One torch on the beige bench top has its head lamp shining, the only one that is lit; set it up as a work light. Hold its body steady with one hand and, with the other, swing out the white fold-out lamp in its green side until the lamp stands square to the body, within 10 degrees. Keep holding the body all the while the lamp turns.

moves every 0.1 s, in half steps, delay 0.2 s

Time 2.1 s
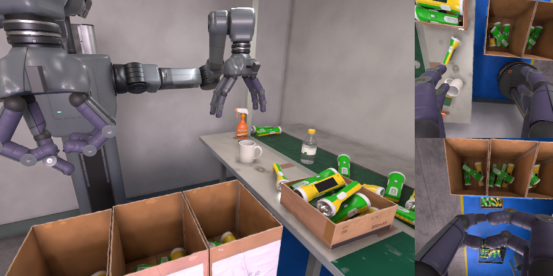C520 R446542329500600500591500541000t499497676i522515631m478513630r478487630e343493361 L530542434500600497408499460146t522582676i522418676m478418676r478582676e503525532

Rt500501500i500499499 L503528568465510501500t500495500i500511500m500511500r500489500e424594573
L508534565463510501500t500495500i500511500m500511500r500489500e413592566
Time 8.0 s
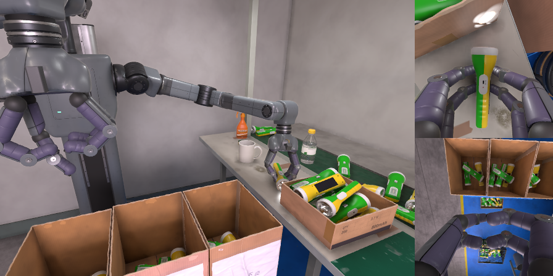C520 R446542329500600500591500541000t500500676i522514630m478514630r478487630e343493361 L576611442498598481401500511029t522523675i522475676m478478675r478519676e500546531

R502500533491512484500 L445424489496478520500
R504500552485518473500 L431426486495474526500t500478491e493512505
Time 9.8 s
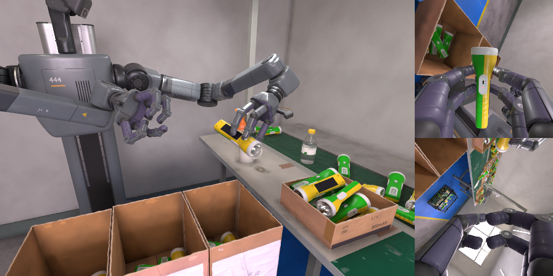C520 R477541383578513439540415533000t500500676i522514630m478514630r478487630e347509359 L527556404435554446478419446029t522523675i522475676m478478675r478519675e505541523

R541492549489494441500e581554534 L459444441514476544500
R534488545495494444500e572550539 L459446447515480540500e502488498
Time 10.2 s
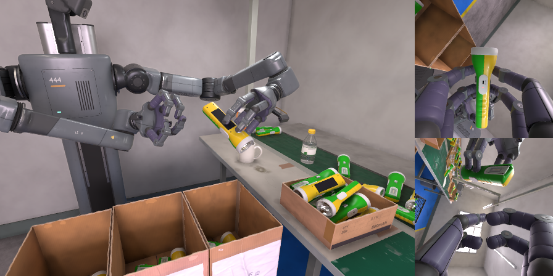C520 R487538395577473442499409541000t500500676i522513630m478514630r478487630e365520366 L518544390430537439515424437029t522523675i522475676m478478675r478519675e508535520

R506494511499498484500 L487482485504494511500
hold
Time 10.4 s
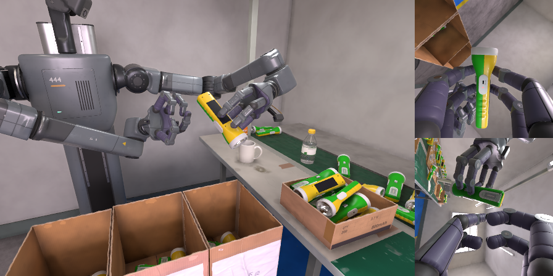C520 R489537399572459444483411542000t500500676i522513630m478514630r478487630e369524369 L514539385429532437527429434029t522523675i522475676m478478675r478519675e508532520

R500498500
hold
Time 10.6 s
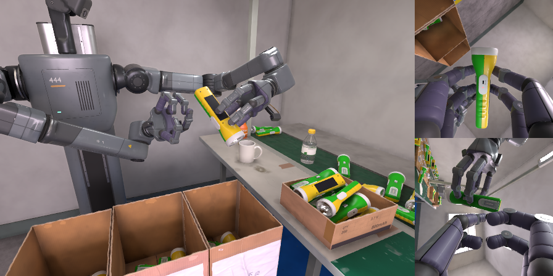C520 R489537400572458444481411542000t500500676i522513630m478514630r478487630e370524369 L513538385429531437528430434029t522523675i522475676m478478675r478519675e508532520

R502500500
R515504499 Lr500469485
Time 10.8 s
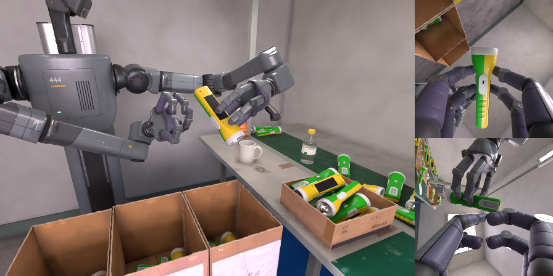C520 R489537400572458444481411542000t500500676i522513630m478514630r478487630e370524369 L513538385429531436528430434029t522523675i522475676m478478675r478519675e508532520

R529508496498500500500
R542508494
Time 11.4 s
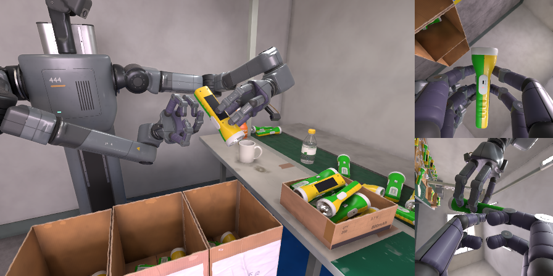C520 R500538398570456444481412544000t500500676i522513630m478514630r478487630e376526374 L514538385429531436528430435029t522523675i522475675m478478675r478519675e508532520

R506488489
R502488490
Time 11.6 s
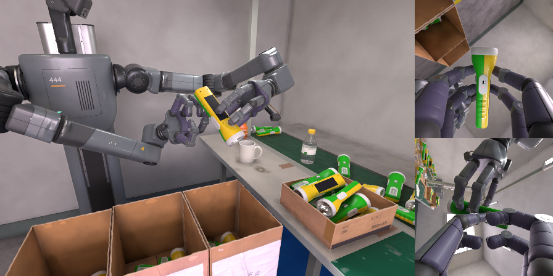C520 R502537396571457444481412544000t500500676i522513630m478514630r478487630e376525374 L514538385429531436529430435029t522523675i522475676m478478675r478519675e508532520

R501488494
R496486501
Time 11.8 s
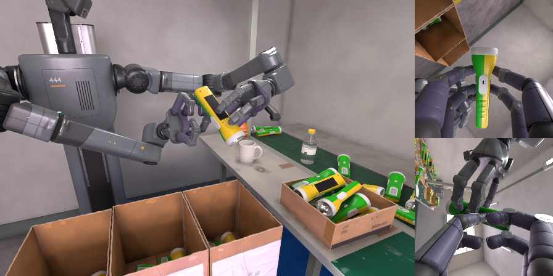C520 R502536395571457445481412544000t500500676i522513630m478514630r478487630e375525373 L513538385429531436528430435029t522523675i522475676m478478675r478519675e508532520

R489482506t501501500
R488484508
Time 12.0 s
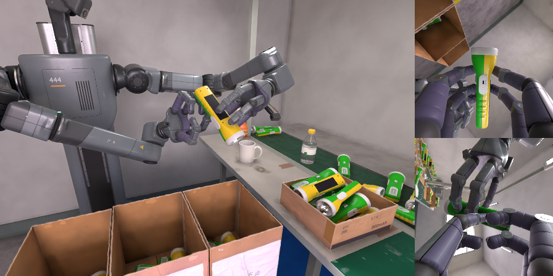C520 R502535395572457445481412544000t500499676i522513630m478514630r478487630e375524373 L514538385429531436529430435029t522523675i522475675m478478675r478519675e508532520

R491486506
R493492507t500505497
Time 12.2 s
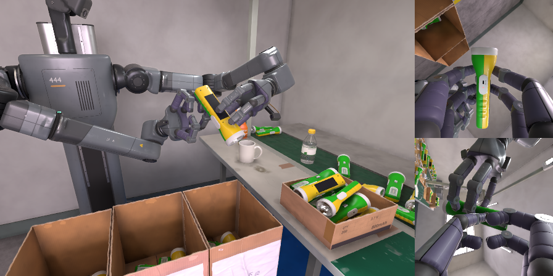C520 R501533396572457445481412544000t500496678i522513630m478514630r478487630e374524372 L513538385429531436529430434029t522523675i522475676m478478675r478519675e508532520

R495498507502500500500t500508496
R494500509509498506500t499510495
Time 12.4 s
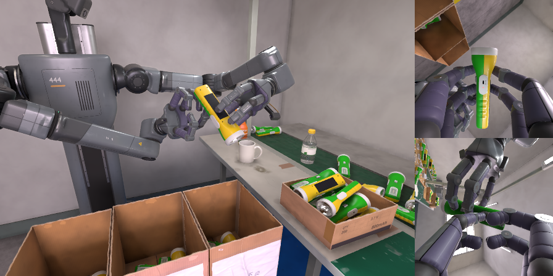C520 R500533396572457445481412543001t501493679i522513630m478514630r478487630e374523372 L513538385429530436529430434029t522523675i522475676m478478675r478519675e508532520

R494500511514496511500t499511495e489496492
R489498512522494514500t499512494e482488486
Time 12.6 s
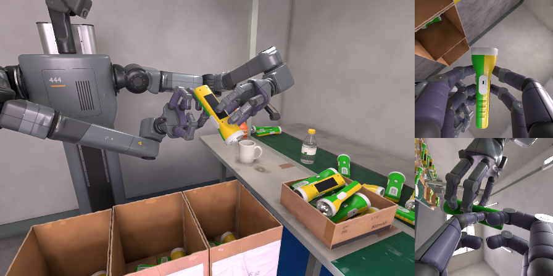C520 R500533397573461444483410540001t501493679i522513630m478514630r478487630e373524371 L513538385429531437529430434029t522523675i522475676m478478675r478519675e508532520

R487496514527494520500t500514494
R487494516535492527500t500515493
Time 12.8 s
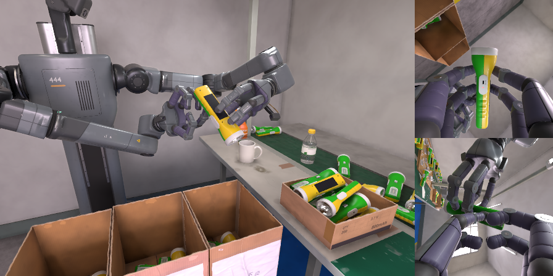C520 R500533398576469443487406533001t500494679i522513630m478514630r478487630e371522370 L513538385429530437529430434029t522523675i522475676m478478675r478519675e508532520

R484488517545490531500e464502477
R482486521548488534500t500515492e465498479 Lt501478491i499534485m499531486r499469486
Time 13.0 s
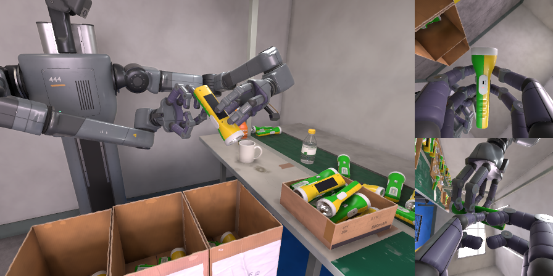C520 R499534399579480442493403524000t500495678i522513630m478514630r478487630e368523368 L513538385429530436529430434029t522523675i522475676m478478675r478519675e508532520

R482482519546488534500e469498482
R482480517546488534500t500513493e473496484
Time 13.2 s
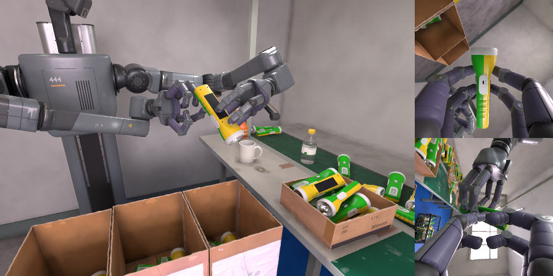C520 R497534401583506444508400502000t500498677i522513630m478514630r478487630e364523365 L513537385429530436529431434029t522523675i522475675m478479675r478520676e508531520

R485478513548488536500t499511494e476492487 Li499534485m499529487r499467485
R486474509548488536500t499510495
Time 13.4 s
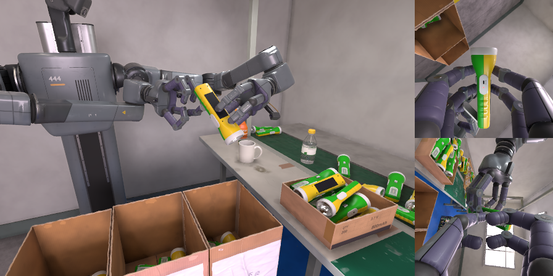C520 R496533403583526451521403485000t500499676i522513630m478514630r478487630e361523364 L513538385429530436530431434029t523523675i522475675m478480675r478521676e508532520

R486474507546488534500
R489472504546490534500t500513494
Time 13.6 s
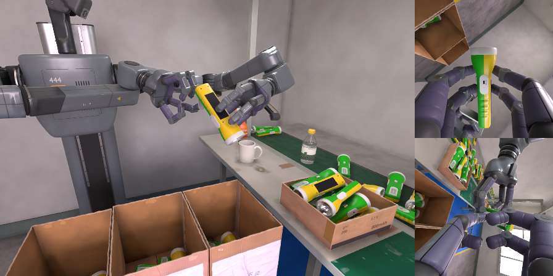C520 R495532404581541459532409473000t500500676i522513630m478514630r478487630e359522363 L513538385429530436530431434029t523523675i522475675m478480675r478521676e508532520

R492474500546490534500t500509496
R494478499535492527500t499509496 L500504502
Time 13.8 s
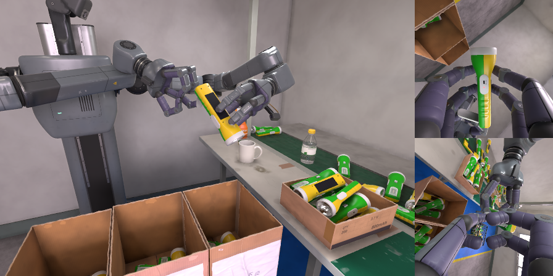C520 R493530406575561474547423456000t500501675i522513630m478514630r478487630e359522363 L513537385429531436530431434029t523523675i522475675m478480675r478522676e508532520

R496486499523494517500t499504498e507490504
R495500507513498509500t499503498
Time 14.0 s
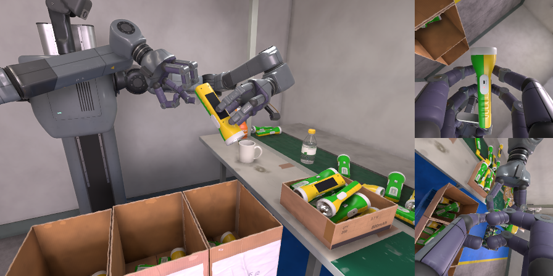C520 R492528407570570485555434449000t500502675i522513630m478514630r478487630e361522363 L514538385429531436530431434029t523523675i522475675m478480675r478522676e508532520

R489512514504500503500t500501498
R488516520t500498500 Lr499466484
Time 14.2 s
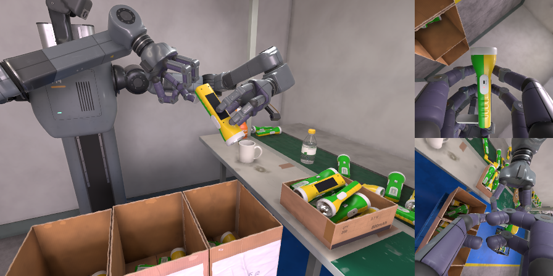C520 R491527407566574491559441445000t499502675i522513630m478514630r478487630e361521364 L514538385429531436530431434029t523523675i522475675m478480675r478521676e508531520

R488510520t500498501
R480498527t501499502
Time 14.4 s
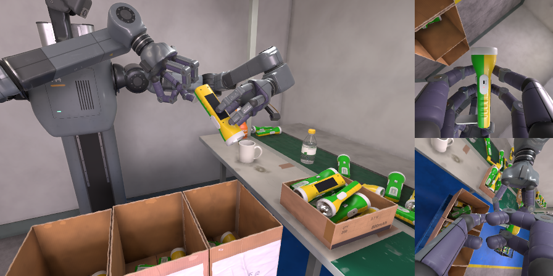C520 R490529410566575492559441445000t499504673i522513630m478514630r478487630e361522363 L513538385429531436529431434029t523523675i522475675m478479675r478520676e508532520

R473488531t501499502
R472480529t501497502
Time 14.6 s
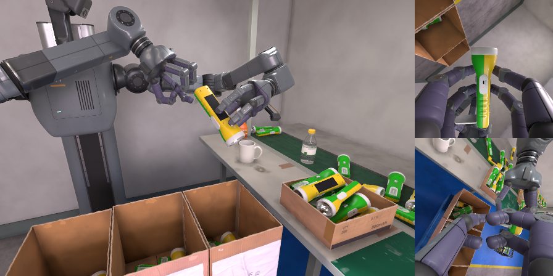C520 R489529412566575491559441445000t499502674i522513630m478514630r478487630e361522363 L514538385429531436529430434029t523523675i522475675m478479675r478520676e508532520

R477480524
R487488514
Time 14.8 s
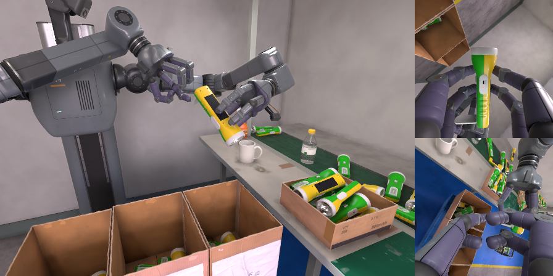C520 R485527416566574491559441445000t500502676i522513630m478514630r478487630e360521363 L513538385429531436528430435029t523523675i522475675m478479675r478520676e508532520

hold
hold
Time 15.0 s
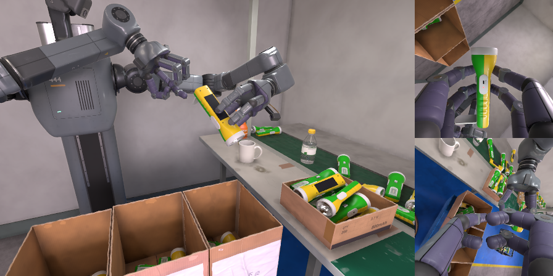C520 R483525418566574491559441445000t500500676i522513630m478514630r478487630e361521363 L513538385429531436528430435029t523523675i522475675m478479675r478520676e508532520

R494494501 L508510510497504493500
R487486502 L518524522493508484500
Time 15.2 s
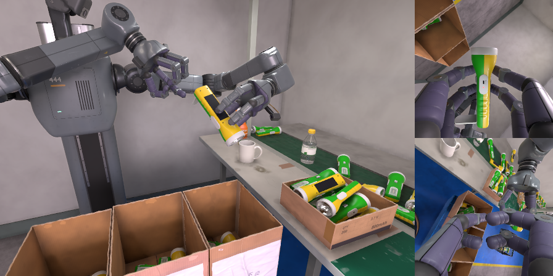C520 R483525418566575491559441445000t500500676i522513630m478514630r478487630e361520363 L513538385429531436528430435029t523523675i522475675m478479675r478520676e508532520

R479476504 L530538534489512475500
R473470505 L538548546486516467500
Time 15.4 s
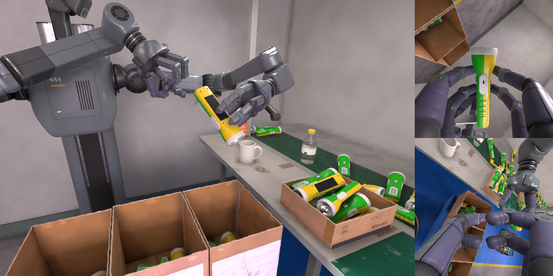C520 R482525418566575491559441445000t500500676i522513630m478514630r478487630e360520363 L515540386429532437524428435029t523523675i522475675m478479675r478520676e508533521

R469464504 L540554557486520458500
R465460503 L538554565487522455500
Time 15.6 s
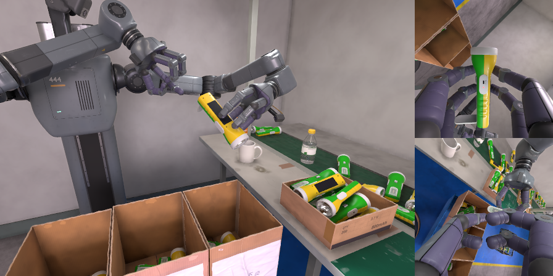C520 R480522418566574491559441445000t500500676i522513630m478514630r478487630e359519363 L519545391430537439513423438029t523523675i522475675m478479675r478520676e507537521

R465462503 L538550567489524453500
R471468504 L535548568491524451500
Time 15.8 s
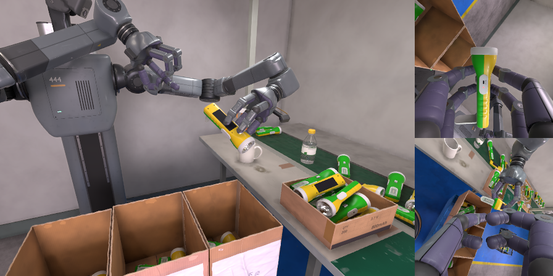C520 R476518419566574491559441445000t500500676i522513630m478514630r478487630e358518362 L523551397432545442496418442029t523523675i522475675m478479675r478520676e505541522

R479474504 L535546568495526452500
R485482503 L535546568497526453500
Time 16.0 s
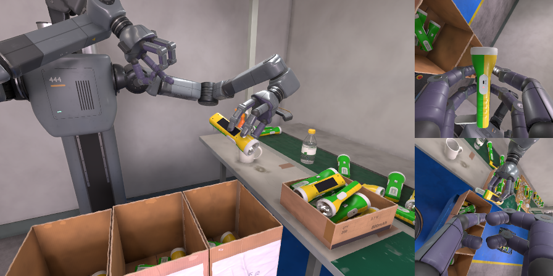C520 R472513419566574491559441445000t500500676i522513630m478514630r478487630e357516362 L529558407437556446471419449029t523523675i522475675m478479675r478520676e503545524

L536546564499528453500
L539548563501528451500
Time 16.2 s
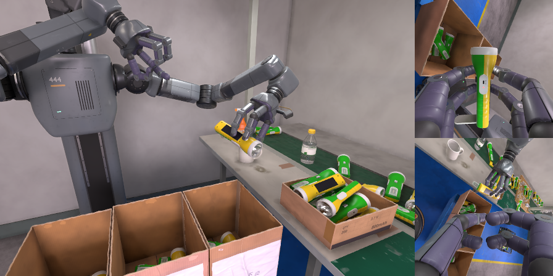C520 R471511420566574491559441445000t500500676i522513630m478514630r478487630e357515362 L532563412442564450457423452029t523523675i522475675m478479675r478520676e502548526

R498500498 L543548560503530452500e488506518
R498500500e496494499 L548550556503530454500e490502518
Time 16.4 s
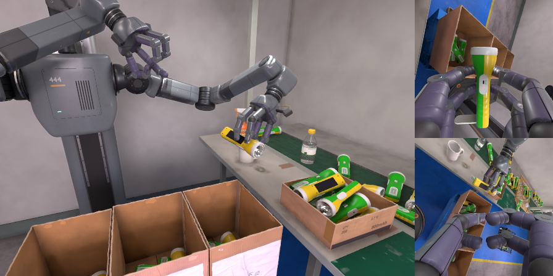C520 R470511420566575491559441445000t500500676i522513630m478514630r478487630e357515362 L538570421451576456436435460029t523523675i522475675m478479675r478520676e500550528

L553552551505532456500
L556556546507532456500
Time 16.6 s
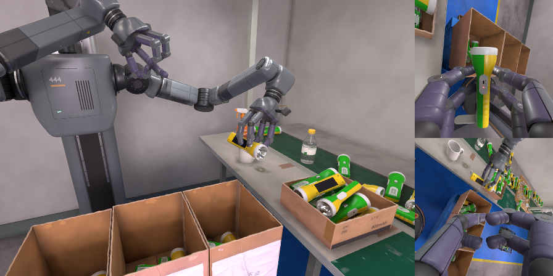C520 R470511419566575491559441445000t500500676i522513630m478514630r478487630e357515362 L542574426458582460424444465029t523523675i522475675m478479675r478520676e498551530

L564558539508532459500
L569562534508532461500
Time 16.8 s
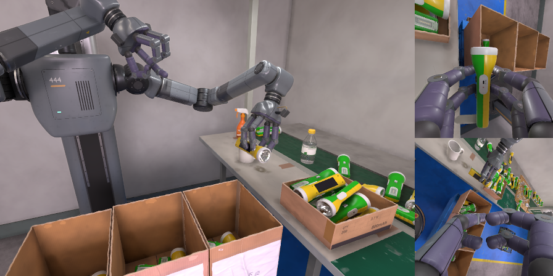C520 R470511420566575491559441445000t500500676i522513630m478514630r478487630e356515362 L550582433470590467411462477029t523523675i522475675m478479675r478520676e498551531

L574564529507532463500
L575568523509532465500e508478502
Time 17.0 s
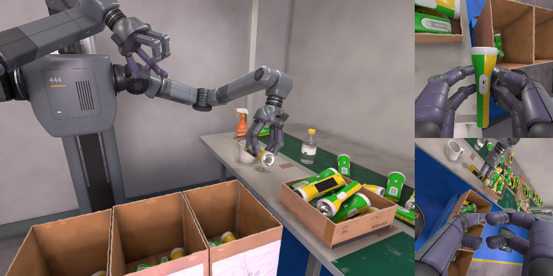C520 R470511420566575491559441445000t500500676i522513630m478514630r478487630e356515362 L558589437479594473404475487029t523523675i522475675m478479675r478520676e498550531

L572572516508530469500e511474498
L563574510507526475500e509480496
